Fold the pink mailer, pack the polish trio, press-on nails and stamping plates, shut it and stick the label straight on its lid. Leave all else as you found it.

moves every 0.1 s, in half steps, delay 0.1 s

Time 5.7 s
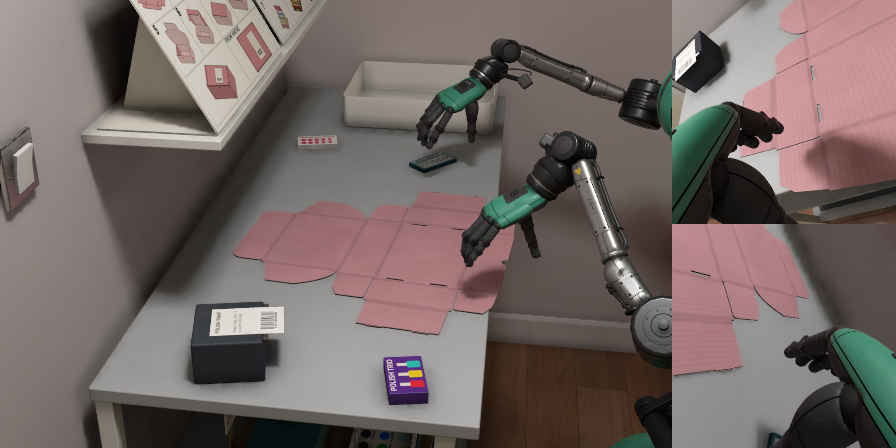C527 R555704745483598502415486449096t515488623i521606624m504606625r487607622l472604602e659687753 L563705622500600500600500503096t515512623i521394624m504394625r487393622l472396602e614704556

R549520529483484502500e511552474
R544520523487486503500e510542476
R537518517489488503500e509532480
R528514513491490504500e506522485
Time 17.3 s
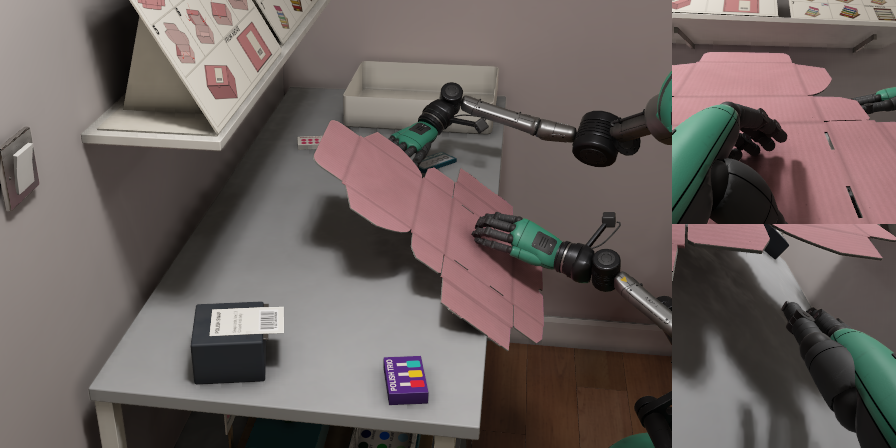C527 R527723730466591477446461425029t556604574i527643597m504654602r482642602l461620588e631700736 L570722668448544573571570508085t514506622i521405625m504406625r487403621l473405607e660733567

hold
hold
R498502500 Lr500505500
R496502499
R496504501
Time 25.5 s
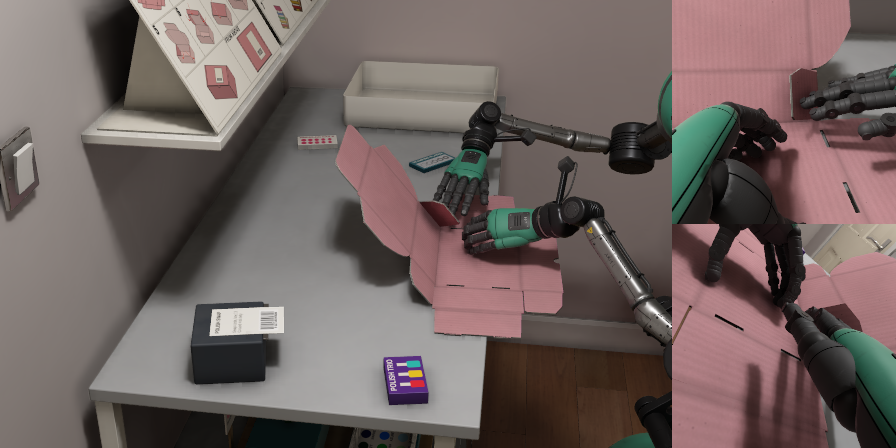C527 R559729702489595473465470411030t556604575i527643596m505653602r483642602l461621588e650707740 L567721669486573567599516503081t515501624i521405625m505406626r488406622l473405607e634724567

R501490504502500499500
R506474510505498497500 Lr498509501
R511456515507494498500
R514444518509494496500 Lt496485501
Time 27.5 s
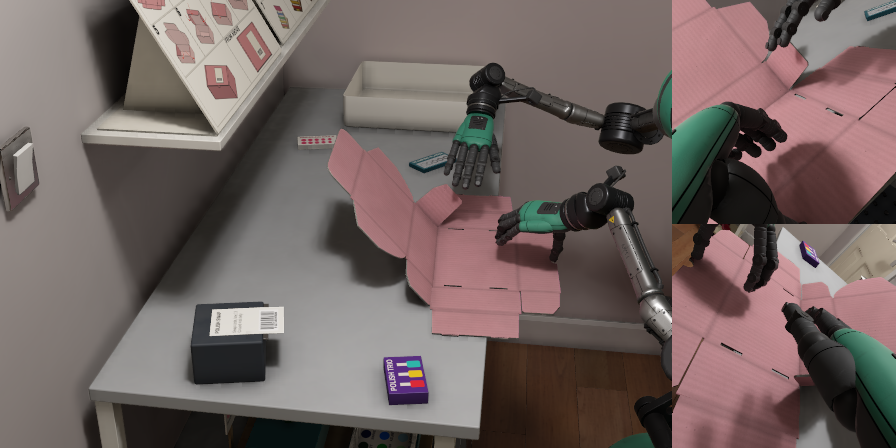C527 R564712705495598483472483405030t556604575i527643596m505653602r483642602l461621588e647698745 L583718654490593534583527451081t515501625i521405625m505406626r487406621l472405607e626713548

R496520443508490500500 L531500473476526513500
R498510467504494499500 L531500475476524513500
R499502487 L532500477479524511500
L532500477479524511500
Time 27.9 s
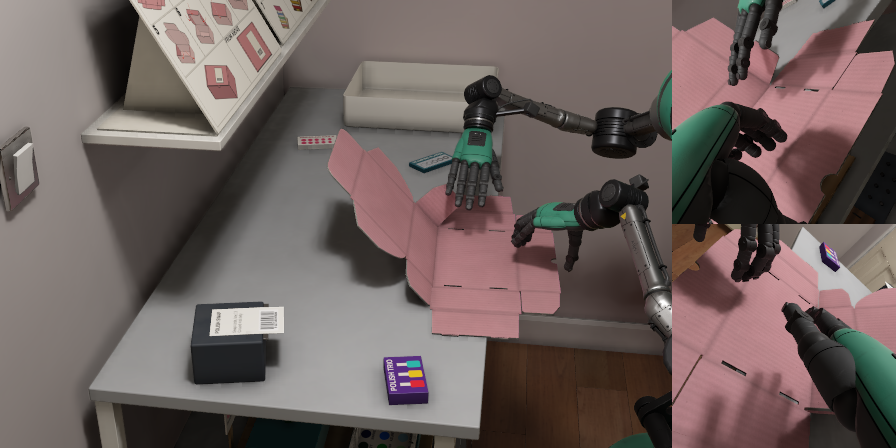C527 R563716694497599488479488403030t556604575i527643596m505653602r483642602l461621588e642699743 L589719648486597520569524432081t515501625i521405625m505406626r487406621l472405607e624708542

L526500480481520510500
L518500486486514507500
L510500492493508502500
hold
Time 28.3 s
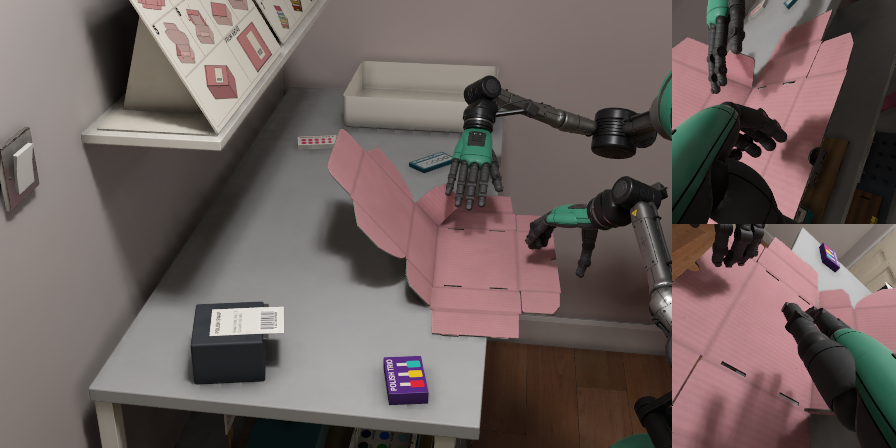C527 R563716695497599488478487403030t556604575i527643596m505653602r483642602l461621588e641700742 L594719644481598510558520421081t515501625i521405625m505406626r487406621l472405607e623704539

hold
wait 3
R502500499
hold
R502498500
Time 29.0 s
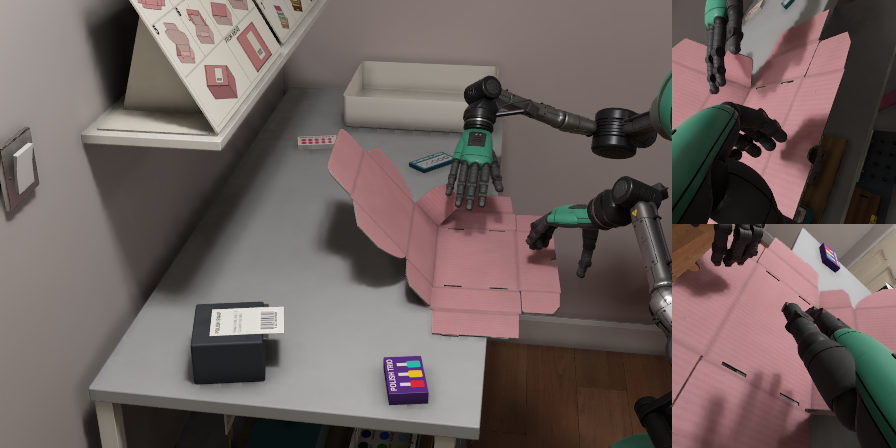C527 R563716694497599488479487403030t556604575i527643596m505653602r483642602l461621588e642700742 L594719644481598510558519421081t515501625i521405625m505406626r487406621l472405607e623704539

hold
hold
hold
Lt517491501i501492498m499496500r500499500
Lt546465494i502479493m499486499r499491499l499497499
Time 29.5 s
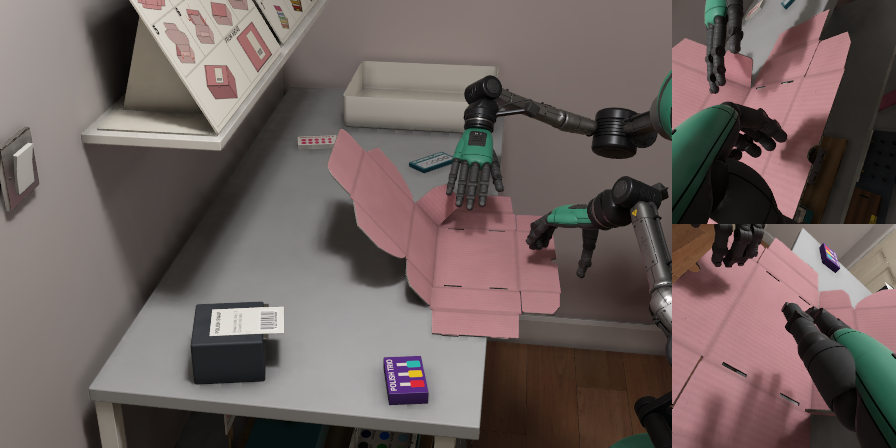C527 R563715695497599488478487403030t556604575i527643596m505653602r483642602l461621588e642700743 L594719644481598510558519421081t515501625i521405625m505406626r487406621l472405607e623704539

Lt557438477i504466484m500465494r498479496l496492496
Lt537421459i504463478m500449480r496461485l491480487
Lt499426455i503476484m501458478r496465483l489476481
Lt483452468i502489491r497474482l492481484
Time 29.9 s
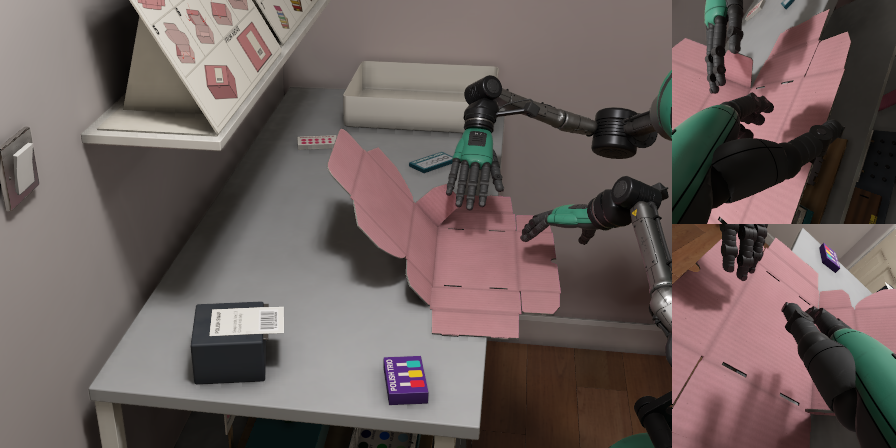C527 R563715695497599488478487403030t556604575i527643596m505653602r483642602l461621588e642700743 L594719644481598510558519421053t577431597i525366607m504361615r485374613l467394601e623704539

Lt481477485i501495494m500492492r499487488
Lt491494498i501496495
Lt495498501i500496495r500497497l498496496
Le515528514
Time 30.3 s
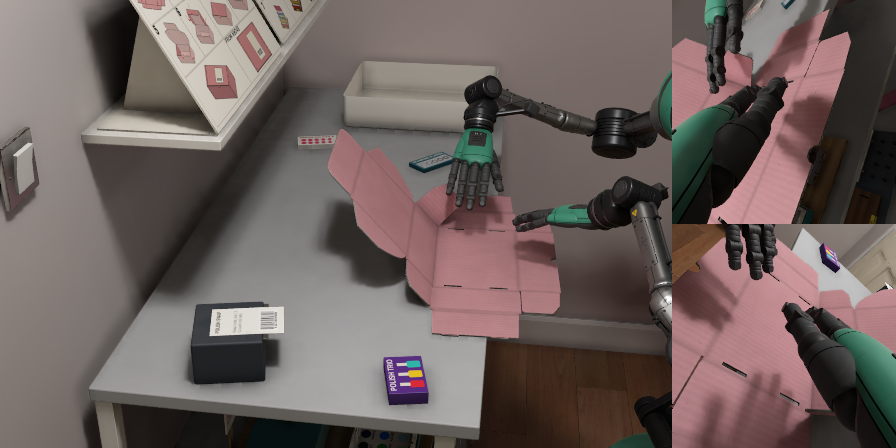C527 R563715695497599488478487403030t556604575i527643596m505653602r483642602l461621588e642700743 L594719644481598510558519421030t557397575i527358599m504346602r483356598l462382591e623704539

Lt499499499i500499499e536558530
L502500500l500500499e550568541
Lt501500499e554566548
Le557562553
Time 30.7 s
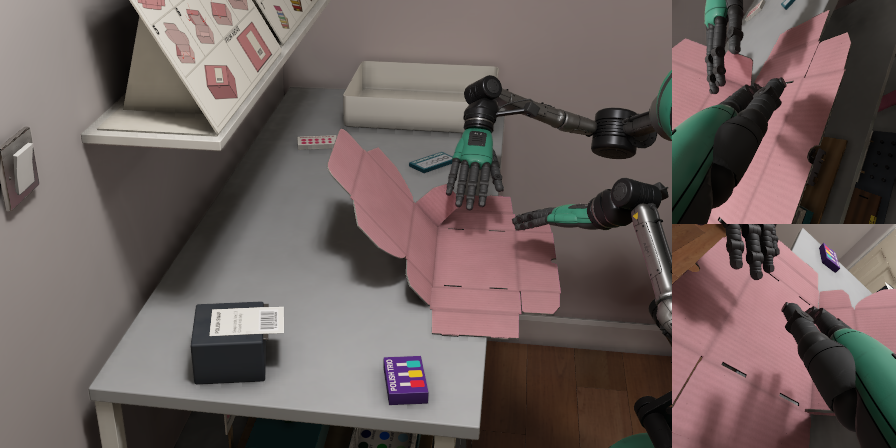C527 R563715695497599488478487403030t556604575i527643596m505653602r483642602l461621588e642700743 L594719644482598510558519421030t556396574i527357597m504346602r483355597l461381590e629713544

L500500500t499500500l500497496e558558558
Lt499500500l499495494e561550562
Le564544567
Le565538572
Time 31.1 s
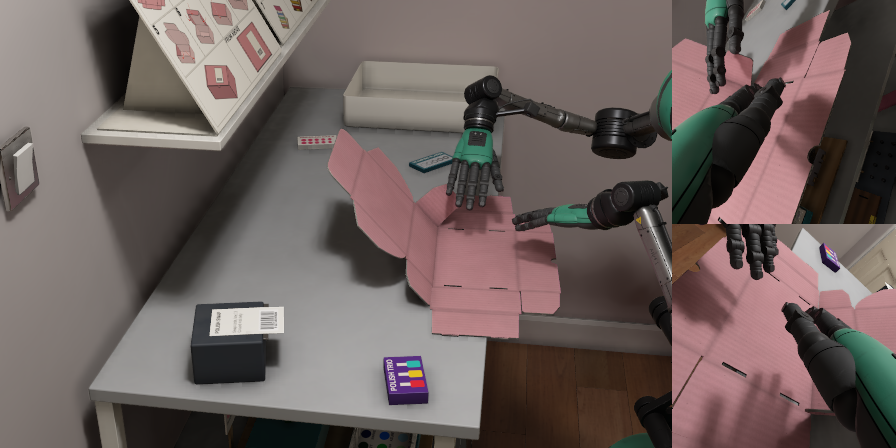C527 R563715695497599488478487403030t556604575i527643596m505653602r483642602l461621588e642700743 L594719644482598510558519421030t555396574i527357597m504346602r483355597l461380589e642726556

Le565530578
Le553520562
hold
hold
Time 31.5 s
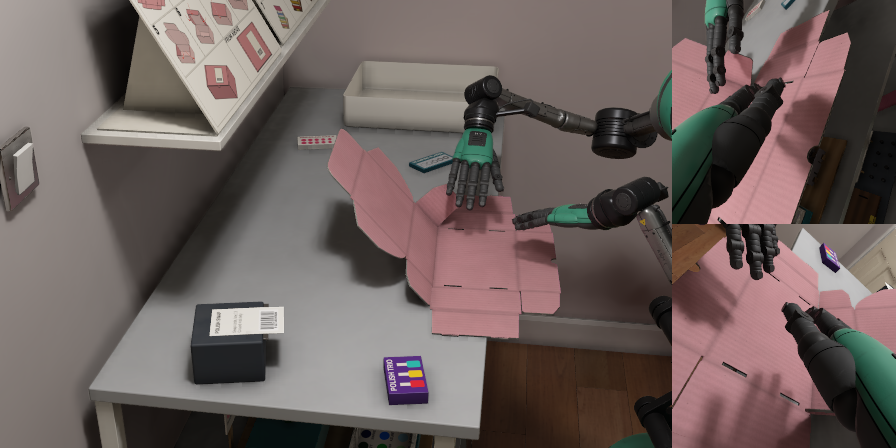C527 R563715695497599488478487403030t556604575i527643596m505653602r483642602l461621588e642700743 L594719644482598510558519421030t555396574i527357597m504346602r483355597l461379588e656732571

L506506500504506501500
R500500498 L516514500510512502500e522500462
R499502496 L528522497516520504500
R499508487 L536528497519526505500
